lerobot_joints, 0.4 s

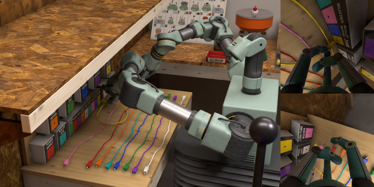R joints 135 54 -122 118 -127 88 51, 536 -323 74, 56 -16 -81, -78 21 -59, 29, tips 0 28 102, 17 10 147, -17 10 147. L joints 107 -2 -97 75 -125 82 60, 612 -135 36, 52 -20 -83, 85 8 52, 13, tips 0 -28 100, 7 -3 143, -7 -3 143. Torso joints 46. Base. Camera -33 1433 846, 28 -86 -42, -95 -30 -1
{"right_j1.pos": 134.6, "right_j2.pos": 54.1, "right_j3.pos": -121.9, "right_j4.pos": 117.9, "right_j5.pos": -126.7, "right_j6.pos": 88.3, "right_j7.pos": 51.2, "right_grip.pos": 20, "right_thumb_x.pos": 0.0, "right_thumb_y.pos": 27.9, "right_thumb_z.pos": 102.3, "right_index_x.pos": 16.9, "right_index_y.pos": 9.7, "right_index_z.pos": 147.1, "right_middle_x.pos": -17.0, "right_middle_y.pos": 9.6, "right_middle_z.pos": 147.1, "left_j1.pos": 107.4, "left_j2.pos": -1.8, "left_j3.pos": -96.5, "left_j4.pos": 75.4, "left_j5.pos": -124.6, "left_j6.pos": 82.2, "left_j7.pos": 60.0, "left_grip.pos": 9, "left_thumb_x.pos": 0.0, "left_thumb_y.pos": -28.3, "left_thumb_z.pos": 100.4, "left_index_x.pos": 6.5, "left_index_y.pos": -3.1, "left_index_z.pos": 143.1, "left_middle_x.pos": -6.7, "left_middle_y.pos": -3.0, "left_middle_z.pos": 143.0, "t1.pos": 46.2, "forward.pos": 0.0, "left.pos": 0.0, "turn_left.pos": 0.0}

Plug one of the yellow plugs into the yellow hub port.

{"right_j1.pos": 134.5, "right_j2.pos": 54.1, "right_j3.pos": -121.9, "right_j4.pos": 117.8, "right_j5.pos": -126.7, "right_j6.pos": 88.2, "right_j7.pos": 51.2, "right_grip.pos": 20, "right_thumb_x.pos": 0.0, "right_thumb_y.pos": 27.9, "right_thumb_z.pos": 102.3, "right_index_x.pos": 17.5, "right_index_y.pos": 10.0, "right_index_z.pos": 147.5, "right_middle_x.pos": -17.6, "right_middle_y.pos": 10.0, "right_middle_z.pos": 147.5, "left_j1.pos": 107.3, "left_j2.pos": -2.1, "left_j3.pos": -96.4, "left_j4.pos": 73.6, "left_j5.pos": -124.1, "left_j6.pos": 82.0, "left_j7.pos": 58.5, "left_grip.pos": 0, "left_thumb_x.pos": 0.0, "left_thumb_y.pos": -28.2, "left_thumb_z.pos": 100.5, "left_index_x.pos": -3.0, "left_index_y.pos": -1.3, "left_index_z.pos": 138.4, "left_middle_x.pos": 2.6, "left_middle_y.pos": -2.3, "left_middle_z.pos": 138.4, "t1.pos": 46.2, "forward.pos": 0.0, "left.pos": 0.1, "turn_left.pos": 0.0}
